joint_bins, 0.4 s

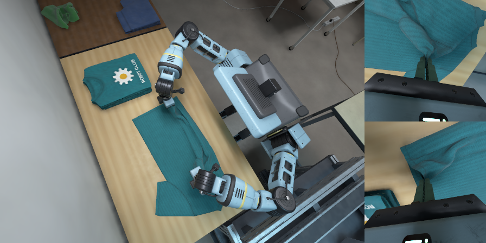R joints -20 140 62 97 119 -86 48, 528 -235 86, -9 0 -100, 0 100 0, 2. L joints 152 33 -103 82 113 -97 48, 577 205 123, -7 1 -100, -1 100 1, 5. Torso joints 246. Base. Camera 742 130 1005, -25 -24 -94, -88 45 12

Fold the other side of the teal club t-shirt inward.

136 129 131 126 143 112 128 0 142 132 131 131 147 107 132 14 129 128 128 128
